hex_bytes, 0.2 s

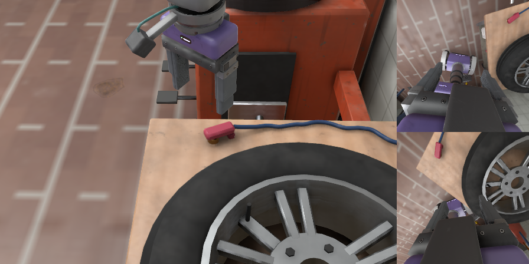R -5 413 477, 2 100 4, 76 1 -65, 75. L -335 281 623, 0 100 0, 89 0 -46, 94. Camera 735, -2 73 69, 100 3 0

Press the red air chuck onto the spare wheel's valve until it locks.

9746F799D80A83F9473EB800800800800800800000
